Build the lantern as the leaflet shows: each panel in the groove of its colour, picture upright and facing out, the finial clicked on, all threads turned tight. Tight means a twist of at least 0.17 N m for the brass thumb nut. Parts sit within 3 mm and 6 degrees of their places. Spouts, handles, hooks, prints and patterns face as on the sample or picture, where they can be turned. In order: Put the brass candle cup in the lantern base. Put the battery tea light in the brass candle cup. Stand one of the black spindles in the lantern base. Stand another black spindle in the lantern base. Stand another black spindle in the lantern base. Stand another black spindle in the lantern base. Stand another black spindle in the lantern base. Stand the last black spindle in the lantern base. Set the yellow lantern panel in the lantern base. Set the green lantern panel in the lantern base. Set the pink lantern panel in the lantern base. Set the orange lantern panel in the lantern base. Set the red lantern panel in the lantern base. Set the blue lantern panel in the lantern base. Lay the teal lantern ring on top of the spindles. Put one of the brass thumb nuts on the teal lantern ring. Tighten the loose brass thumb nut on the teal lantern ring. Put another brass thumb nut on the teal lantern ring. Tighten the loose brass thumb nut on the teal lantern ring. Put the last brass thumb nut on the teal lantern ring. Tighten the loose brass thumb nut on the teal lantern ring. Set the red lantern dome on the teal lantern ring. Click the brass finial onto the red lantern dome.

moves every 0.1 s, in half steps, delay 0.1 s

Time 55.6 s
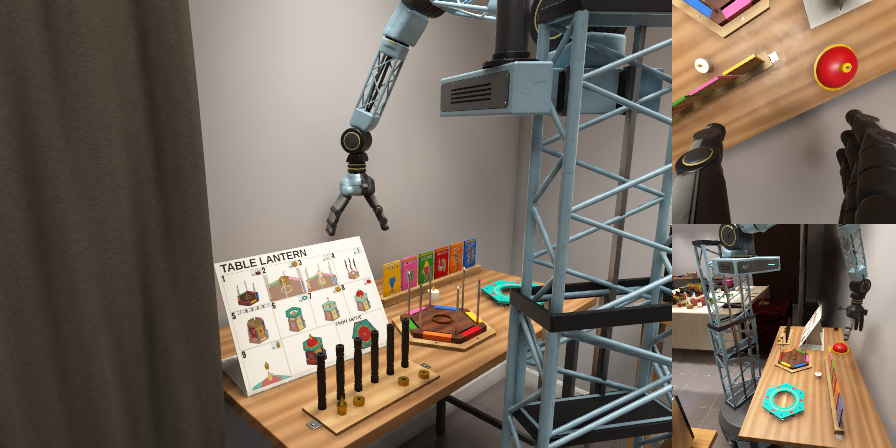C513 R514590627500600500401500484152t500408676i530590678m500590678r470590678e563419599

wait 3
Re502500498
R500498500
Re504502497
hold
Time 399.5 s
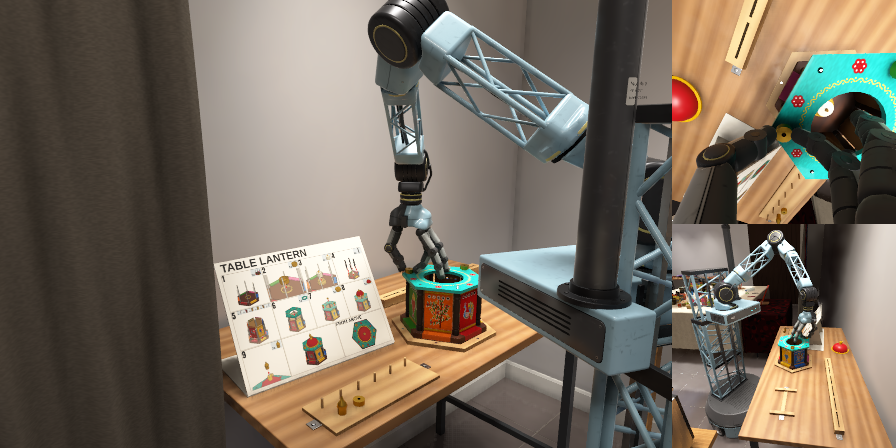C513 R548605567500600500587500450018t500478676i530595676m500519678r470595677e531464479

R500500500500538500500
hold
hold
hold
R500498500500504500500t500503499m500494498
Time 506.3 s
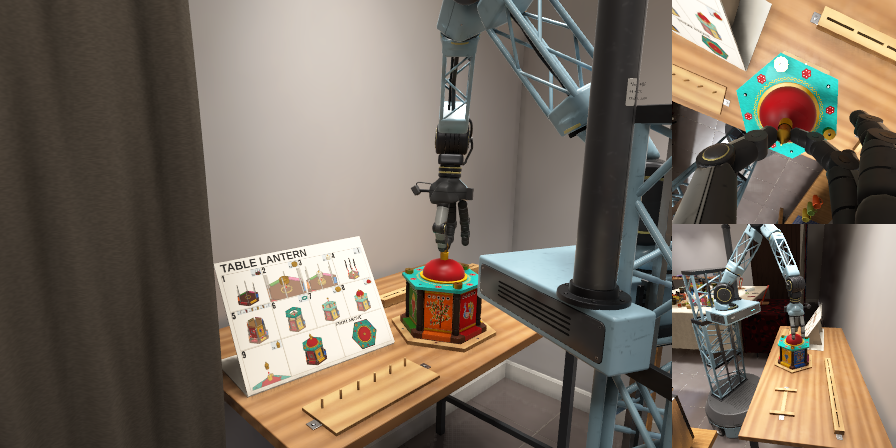C513 R570587559495600492551509586013t500480674i530595677m500517677r470595676e565437483

Rm500501500
Rt500500499
Rm500500499
Rt500496500i500502499m500504499r500502499
Rt500492501i500516491m500509500r500515492
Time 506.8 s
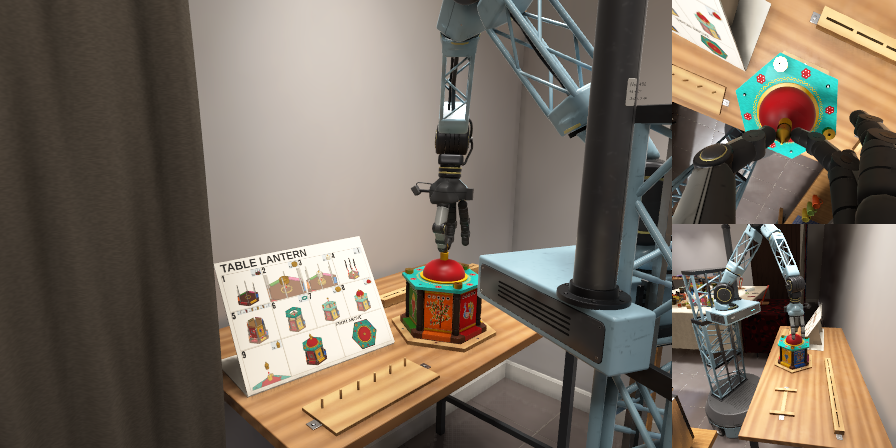C513 R570588559495600493551509586019t500477674i530595677m500519678r470595676e565437483

R500500500t500491502i500517491r500517491
Rt500494502i500517490m500505501r500516490
R500490500t500499501i500516489r500516489
R500476500i500513490r500513490
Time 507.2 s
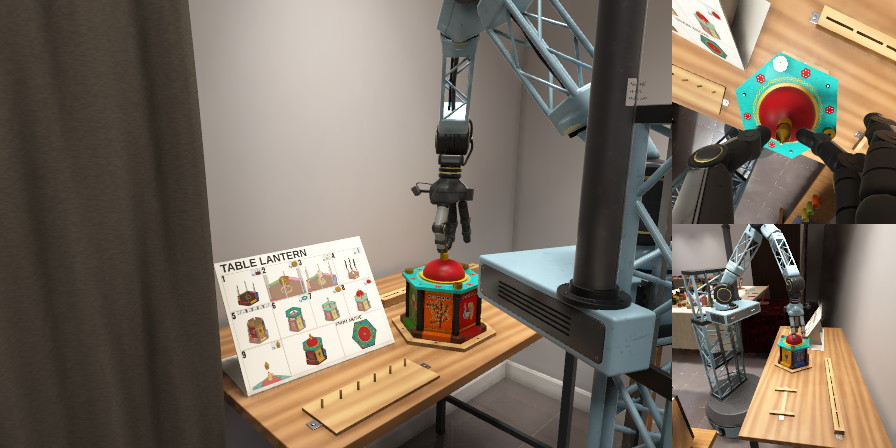C513 R571588559495600493551509586034t500470676i530611668m500527678r470611668e565437483

R500458500i500510492r500510492
R500448500
R501448496r500504496
R505454493i500501499e518480468
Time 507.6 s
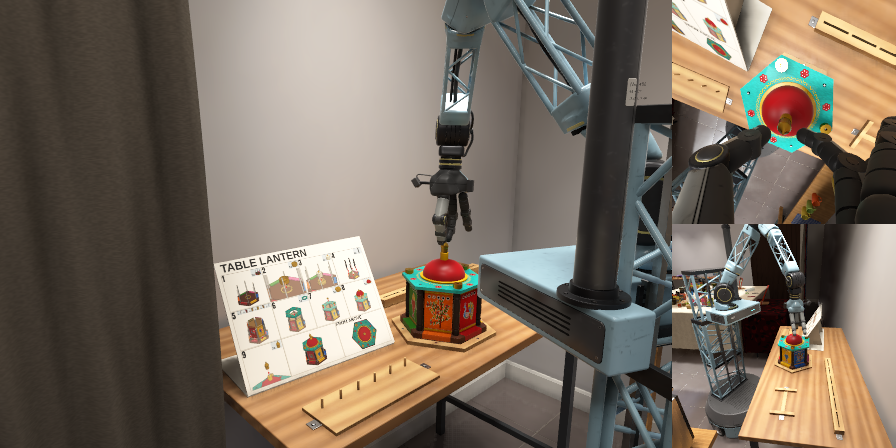C513 R570581559495600493551509586033t500470676i530623658m500527678r470621660e568434479

R506460485500500498500
R509464479502500498500
R509470475502500498500t500497500i500502498m500503500
R509476477502500498500t500493500i500502498m500507500
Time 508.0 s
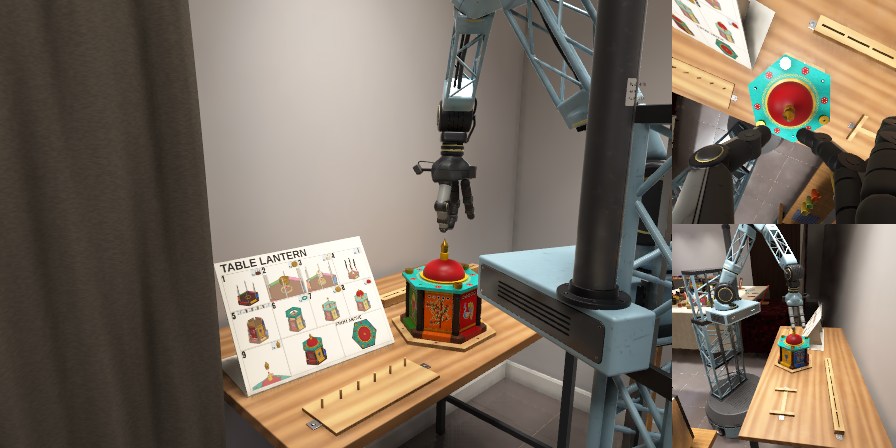C513 R572572557495600494551508586033t500470676i530623659m500527678r470621660e573429472

R509480481502500496500t500490500m500510500
R507480481502500496500t500488500m500512500
R509480479502500496500t500488500i500503497m500512500
R509482479502500498500t500490500m500509500
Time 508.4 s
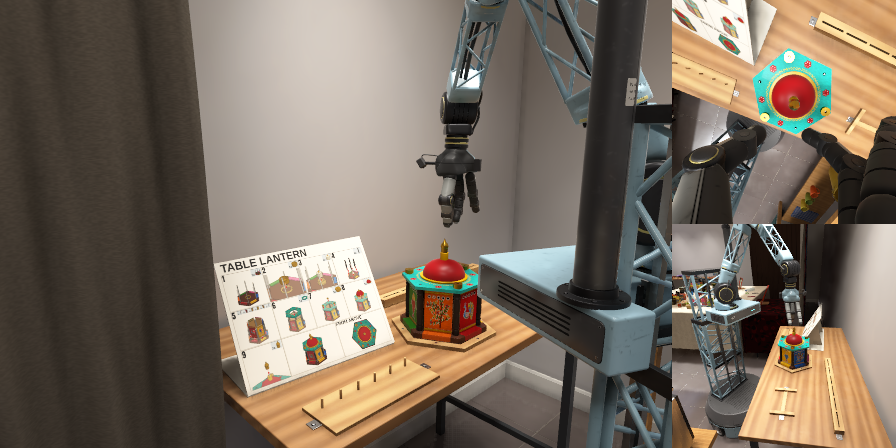C513 R573568553497600496551505586051t500462676i530622659m500536678r470621660e578425466

R509484479502500498500
R509482479502500498500
R509482479502500496500
R509484479502500496500
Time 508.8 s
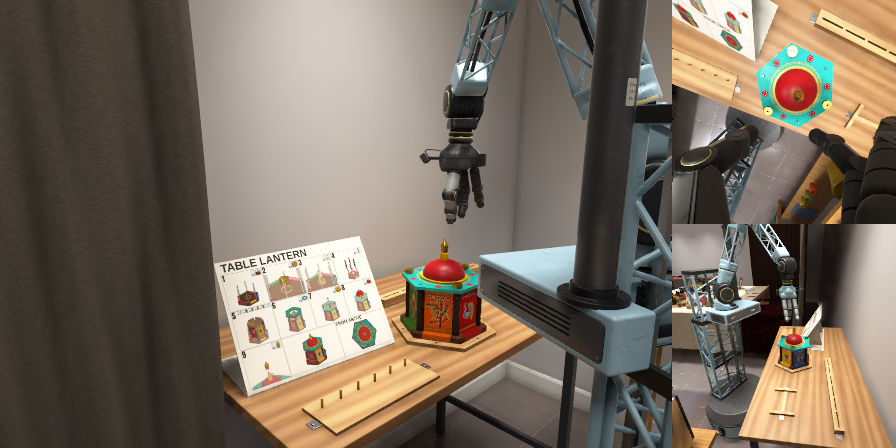C513 R575564548498600498551503586068t500453676i530622659m500545678r470621660e585422460

R509484479
R509484479502500498500e533488476
R508488485
R503494490
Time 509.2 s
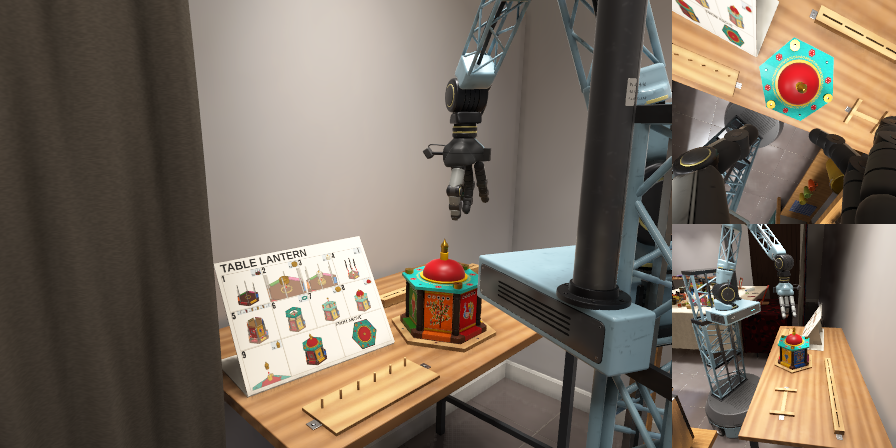C513 R577561544500600500551500586069t500453676i530622659m500545678r470621660e592419455

hold
R500500500
hold
hold
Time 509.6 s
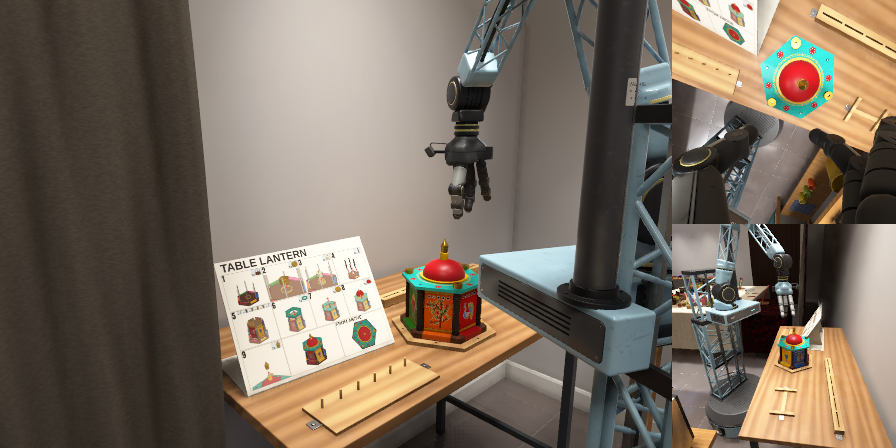C513 R577560543500600500551500586069t500453676i530622659m500545678r470621660e594418454

hold
hold
hold
hold
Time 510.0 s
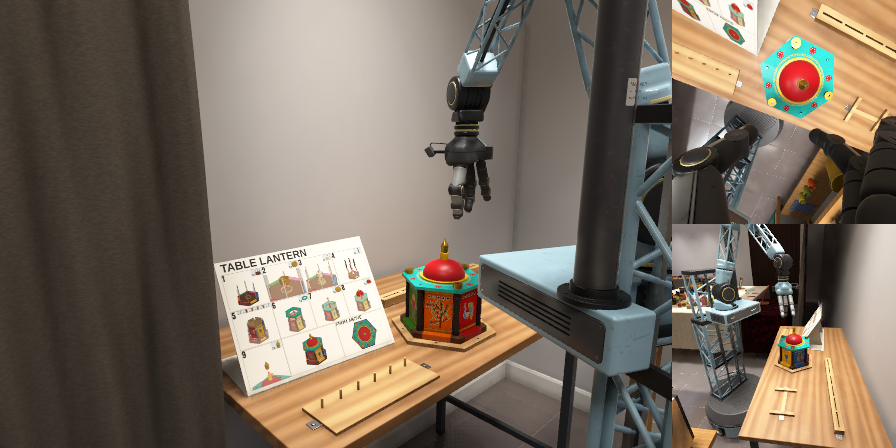C513 R577560543500600500551500586069t500453676i530622659m500545678r470621660e594419454

hold
hold
hold
hold
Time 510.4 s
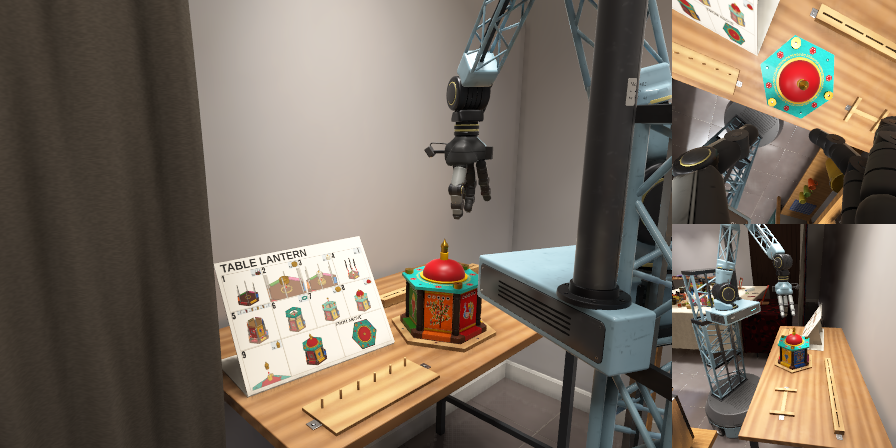C513 R577560543500600500551500586069t500453676i530622659m500545678r470621660e594419454

done
